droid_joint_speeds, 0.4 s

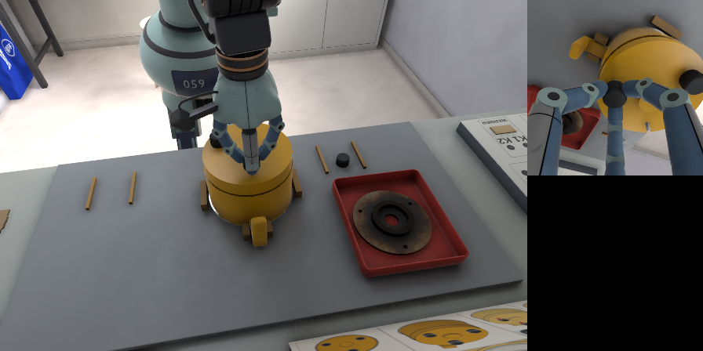R joints -9 29 90 -1 52 -167, 524 83 161, 1 0 -100, -100 6 -1, 20, tips 0 -18 146, 15 8 146, -16 10 146. Torso joints 273. Base. Camera 881 52 518, -66 9 -74, 16 99 -2

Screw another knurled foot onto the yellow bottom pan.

[0.00, 0.04, 0.02, 0.00, -0.05, 0.00, 0.96, 0.000, 0.000, 0.000, 0.000, 0.000, 0.000, 0.000, 0.000, 0.000, 0.000, 0.000, 0.000, 0.000]
